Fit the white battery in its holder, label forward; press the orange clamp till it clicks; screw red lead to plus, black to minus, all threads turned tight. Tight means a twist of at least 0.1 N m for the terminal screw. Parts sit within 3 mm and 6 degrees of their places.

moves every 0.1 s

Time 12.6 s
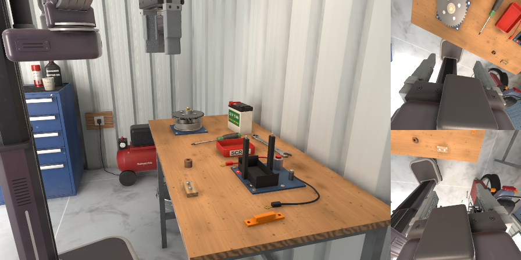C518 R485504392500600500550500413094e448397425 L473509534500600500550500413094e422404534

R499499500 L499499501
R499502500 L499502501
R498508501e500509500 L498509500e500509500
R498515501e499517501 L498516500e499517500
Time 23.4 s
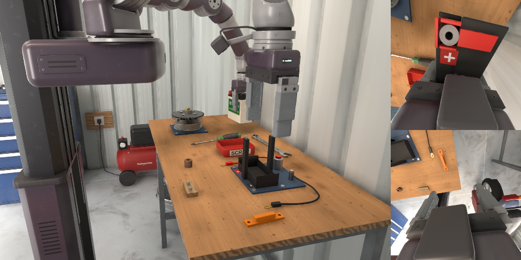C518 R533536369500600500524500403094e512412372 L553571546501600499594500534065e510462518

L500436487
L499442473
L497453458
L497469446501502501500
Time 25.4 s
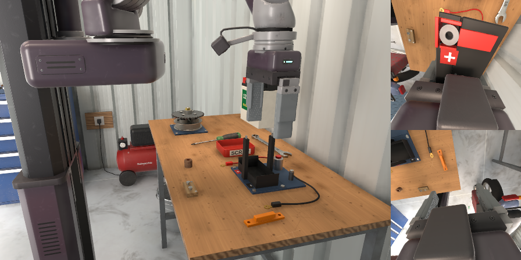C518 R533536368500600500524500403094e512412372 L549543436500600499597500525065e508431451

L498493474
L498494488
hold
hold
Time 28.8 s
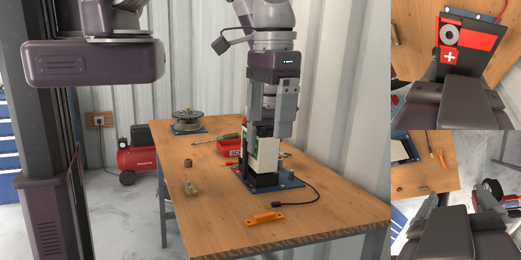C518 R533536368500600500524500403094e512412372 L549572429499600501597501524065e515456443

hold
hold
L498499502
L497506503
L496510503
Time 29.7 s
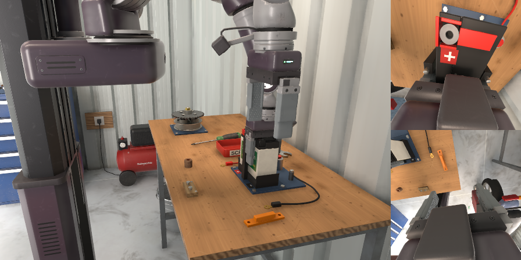C518 R533536368500600500524500403094e512412372 L548581429499600501597501524065e516463443

L498500501502500500500
hold
hold
hold
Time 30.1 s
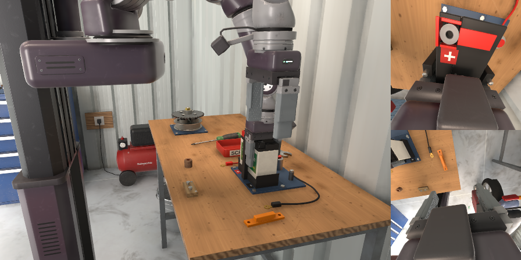C518 R533536368500600500524500403094e512412372 L548582429500600503597500524065e516465442

L498501501499500500517
hold
hold
hold
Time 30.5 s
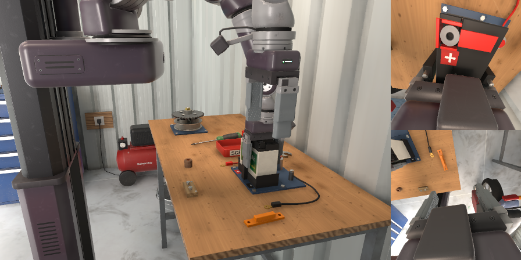C518 R533536368500600500524500403094e512412373 L548582429500600502597500524082e516465442

L499499501
L498493501
L498486501
L498477501
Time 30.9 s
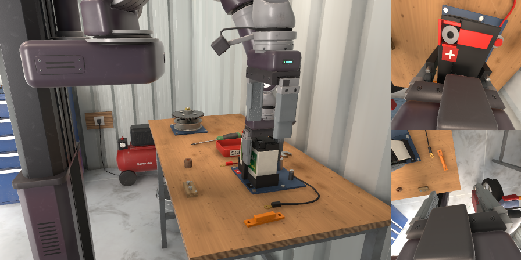C518 R533536368500600500524500403094e512412372 L548579429500600502597500524082e516463443

R499500501500502500500 L499469501
R500505503500507500500 L499463501
R501512506500514500495 L499460500
R502521510500523500500 L499460500
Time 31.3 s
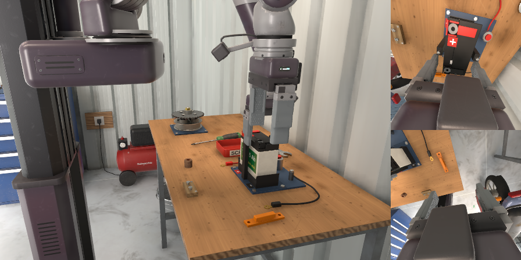C518 R533538369500600500514500401094e515414373 L548566429500600502597500524082e513450444

R504528513500530500492 L499462501
R505532515500534500500 L497467505500501501500
R505532515500535500496 L493473510500505501500
R504532514499535499500 L483480526500514501500
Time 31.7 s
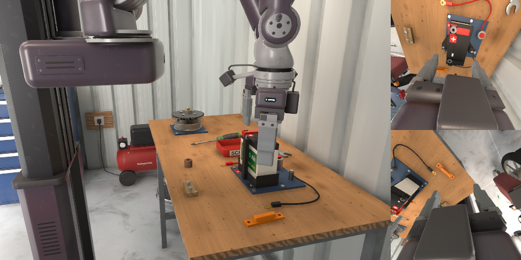C518 R536552374499600501469500405082e525425375 L547552431500600502598500521082e510438446

R504532514499535499497 L472485542499523501500
R505532515500536499500 L466488552499527501500e493471530
R505531515500536499496 L465488554500529500500e493474530
R505531514500535500500 L465488554500529500500e492477532
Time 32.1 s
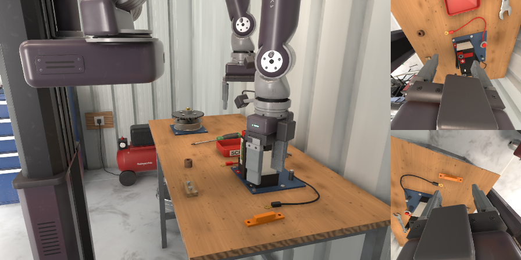C518 R538566380500600500426500433075e529439380 L535547450500600501599500485082e506426458

R506529513500532500500 L466489553500529501500
R505523511500526499500 L466490554501530501500
R503516508500518499500 L466489554501530501500
R501507504500509499500 L464489554500529501500
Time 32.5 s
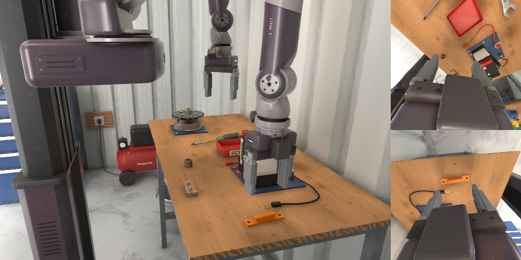C518 R540577385499600500406499466075e531450384 L520542475500600500581500441082e501418472

L464489554500529501500
L466489554500529500500
R499499500 L467489553500530500500
L467489552501529501500
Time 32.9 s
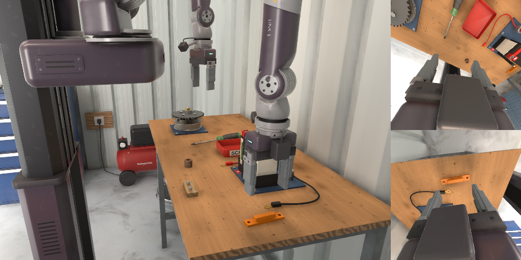C518 R540577385500600500406500467075e531450384 L506538497501600499550499413082e493413490

L469490549501527500500
L475491539500521500500
L483493528500515500500
L490497515501508501500
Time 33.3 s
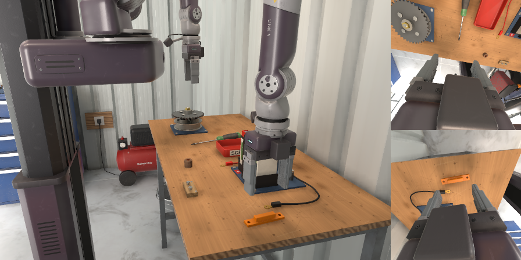C518 R540577385500600500406500467075e531450384 L498535510501600499526499404082e484410502

hold
L499500501
hold
hold
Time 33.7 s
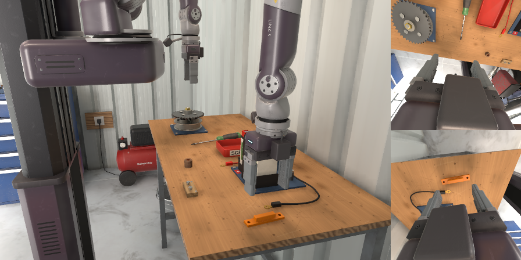C518 R540577385500600500406500467075e531450384 L497535512500600500524500403082e484410502

hold
hold
hold
hold
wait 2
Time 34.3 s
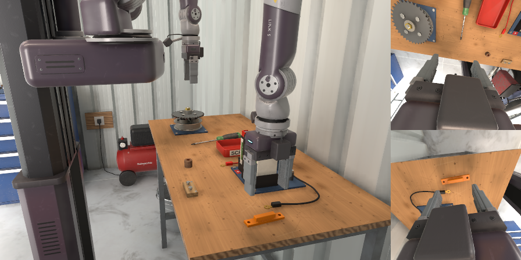C518 R540577385500600500406500467075e531450384 L497535512500600500524500403082e484410502

R499510500500501500500
R500522500
R500531500
R500532500
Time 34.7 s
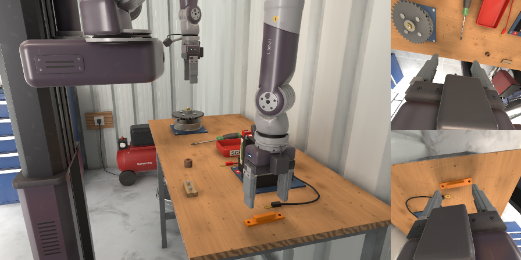C518 R540587385499600500405499468075e532458384 L497535512500600500524500403082e484410502

R499527500
R499520499
R499510499
R500503500
